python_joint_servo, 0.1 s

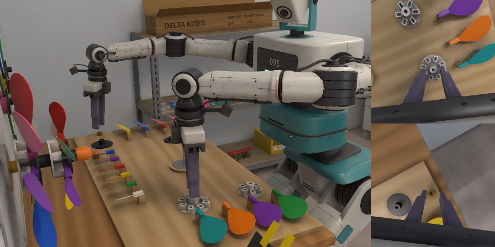R joints 99 38 -102 47 -84 86 -136, 622 -413 54, 7 -6 -100, -60 -80 0, 34. L joints 101 38 -99 83 -81 89 28, 530 217 64, 0 0 -100, 29 96 0, 36. Torso joints 211. Base. Camera 884 1029 533, -37 -87 -33, -91 40 -4
right.servo_j([1.721, 0.668, -1.781, 0.812, -1.471, 1.503, -2.366])
right.gripper.move(0.034)
left.servo_j([1.769, 0.655, -1.725, 1.452, -1.411, 1.560, 0.487])
left.gripper.move(0.036)
torso.move(0.211)
base.move(0.000, 0.000, 0.000)

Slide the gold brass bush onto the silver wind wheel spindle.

right.servo_j([1.716, 0.673, -1.782, 0.824, -1.477, 1.488, -2.358])
left.servo_j([1.768, 0.655, -1.725, 1.451, -1.410, 1.560, 0.486])
